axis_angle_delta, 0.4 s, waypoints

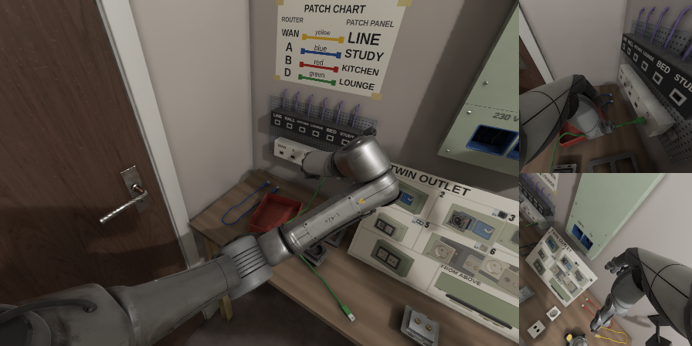R 446 -483 1328, 0 0 -100, 100 0 0, 104, tips 9 -10 133, 25 112 135, 7 113 135, -11 113 131. L 723 32 1012, 56 -13 -82, -19 -98 3, 11, tips 15 -31 134, 16 -70 135, 7 -47 79, -11 -44 71. Base. Head 19 37. Camera 137 25 1431, 76 26 -60, 32 -95 0

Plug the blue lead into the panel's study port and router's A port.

right position: 0.0 0.0 0.0
left position: 5.6 9.3 -7.2; rotation: -0.19 -0.14 -0.97 5.4; gripper: 1.1; thumb: 0.0 0.0 0.0; index: 0.0 0.0 0.0; middle: 0.0 0.0 0.0; ring: 0.0 0.0 0.0
base: 0.0 0.0 0.0
